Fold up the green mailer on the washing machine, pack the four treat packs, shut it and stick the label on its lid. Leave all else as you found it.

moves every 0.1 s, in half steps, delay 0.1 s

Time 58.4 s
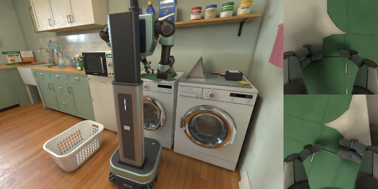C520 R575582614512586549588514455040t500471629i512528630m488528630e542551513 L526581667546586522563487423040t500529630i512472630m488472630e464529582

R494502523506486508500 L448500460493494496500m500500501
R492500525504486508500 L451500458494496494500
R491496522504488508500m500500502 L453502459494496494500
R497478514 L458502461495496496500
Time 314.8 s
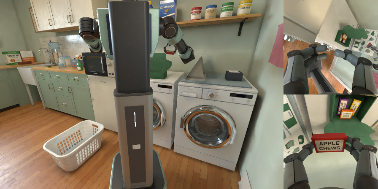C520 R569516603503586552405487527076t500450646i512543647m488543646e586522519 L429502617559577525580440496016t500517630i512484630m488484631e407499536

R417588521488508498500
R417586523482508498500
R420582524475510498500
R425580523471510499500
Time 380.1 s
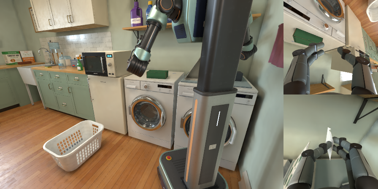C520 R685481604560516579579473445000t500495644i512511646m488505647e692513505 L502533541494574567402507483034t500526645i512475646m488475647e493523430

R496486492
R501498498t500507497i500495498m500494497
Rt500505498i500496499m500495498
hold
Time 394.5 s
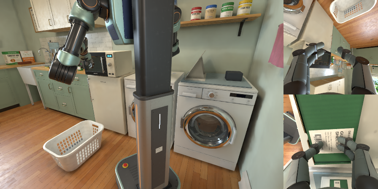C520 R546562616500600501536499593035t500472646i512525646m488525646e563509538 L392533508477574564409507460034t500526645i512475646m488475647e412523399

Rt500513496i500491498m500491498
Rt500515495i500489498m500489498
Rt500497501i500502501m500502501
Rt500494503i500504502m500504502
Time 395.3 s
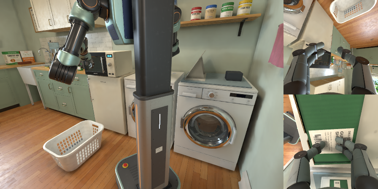C520 R546562616500600501536500593025t500477645i512519646m488520646e563509538 L392533508477574564409507460034t500526645i512475646m488475647e412523399

Ri500505502
hold
Rt500498500i500508502m500507502
Ri500509502m500508502
Ri500509502m500509502
Ri500509502
Ri500508501m500508501
R502500501i500508501
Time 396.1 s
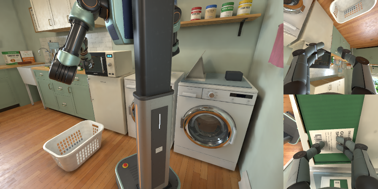C520 R546562616500600501536499593030t500475645i512523647m488523647e563509538 L392533508477574564409507459034t500526645i512475646m488475647e412523399

R502496501 L499502502501492496500t500506500i500494500m500494499
R502492501 L493510508506468483500t500511500i500489500m500490499
R503484499i500502501m500502501 L487518515510448470500
R503468499i500497500m500496500 L484522516512440464500t500506500m500494500
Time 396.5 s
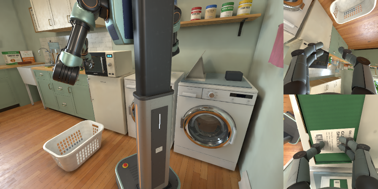C520 R546562616500600500536500593036t500475645i512529648m488529647e563509539 L391534509475574562414512451043t500531645i512471646m488470646e416526402

R497458491501492498500t500492500i500502499m500502499 L483524513511440466500
R482464466501466492500t500488500i500506499m500507499 L483524513512438464500
R470478446503442486500 L482522515512438464500
R461488439505434485500 L480522515512438464500
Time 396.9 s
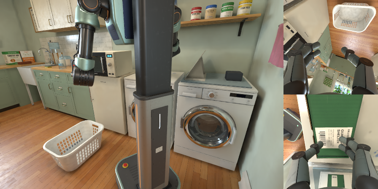C520 R544555614502600501526499597044t500469646i512531647m488530647e564510538 L388540513468577556451537421055t500537645i512465646m488465646e428532413

R456496443507432485500 L480522515512438464500
R455502451506434487500 L482522515509438465500
R454506455506434489500 L482522517509438465500
R454512461508434490500 L482522515511440466500
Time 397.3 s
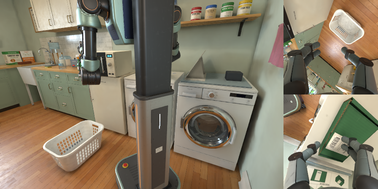C520 R535554602511599510474493596054t500464645i512535647m488536647e562519527 L383545516465582546504550414055t500537645i512465646m488465646e432534425

R451516463510432489500 L482524515512438464500
R448514466510432489500 L482522515512438464500
R446516467510432489500 L480522515512438464500
R446518467509432491500 L480522515511438466500
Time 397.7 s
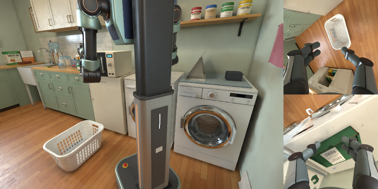C520 R525557595511597522430492571054t500464645i512535647m488536647e555526516 L380551520469587538554549432055t500537645i512465646m488465646e428533433

R449516464509434491500 L480522515511440466500
R451516458508434490500 L482522515512440464500
R451514452506432489500 L482522515512438464500
R452512442505430491500 L482522515512438464500
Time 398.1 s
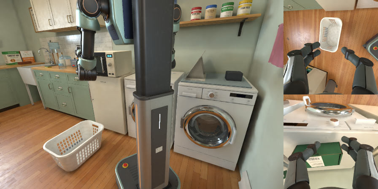C520 R513561587504594533404495528054t500464645i512535647m488536647e547532502 L375556524477592532589534469055t500537645i512465646m488465646e421531438

R458508436502434494500 L480522515514438465500
R469502435499444496500 L480522515513438466500
R480500447499456497500 L485518512510446470500
R491500472500478500500 L494508506506470483500
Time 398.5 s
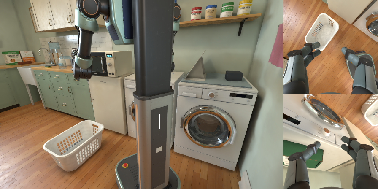C520 R503563574493594534402500480054t500464645i512535647m488536647e542534487 L371562528486594532598508517055t500537645i512465646m488465646e414528440

R499500491 L499502502502490494500
hold
hold
hold
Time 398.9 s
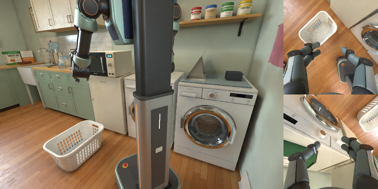C520 R502563571490594533405500470054t500464645i512535647m488536647e542534484 L370563529490594533595500530055t500537645i512465646m488465646e412527441

hold
B503500505
B512499516
B523499531
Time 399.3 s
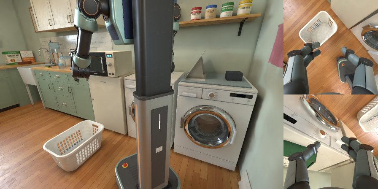C520 R500563571489594533405500469054t500464645i512535647m488536647e541534485 L369563528489594533595500531055t500537645i512465646m488465646e412527441

B533499544
B541499556
L495502503 B547500565
B550500569
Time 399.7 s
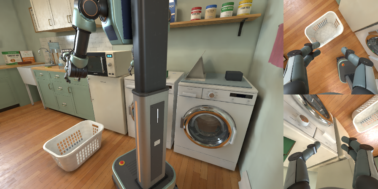C520 R474563584484594531410500456054t500464645i512535647m488536647e529534501 L351563521485594531589500545055t500537645i512465646m488465646e406527442

R499496496500498500500 B552500572
R502496494 B551500571
R503498497500500500500 B549500567
B543500559
